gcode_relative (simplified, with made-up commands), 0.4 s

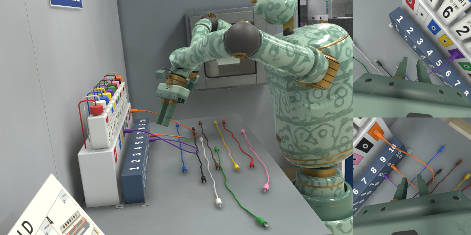R 524 -144 169, 41 -30 -86, -59 -80 0, 26. L 586 202 179, 41 29 -86, 59 -81 1, 25. Base. Camera 552 1420 504, -1 -97 -25, -100 3 -9

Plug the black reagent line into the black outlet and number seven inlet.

T1 G91 G1 X-18.3 Y-33.1 Z-9.9 A0.1 B0.3 C-15.8 S25.5
T2 G91 G1 X-36.8 Y30.9 Z-16.1 A0.2 B0.1 C15.4 S26.0
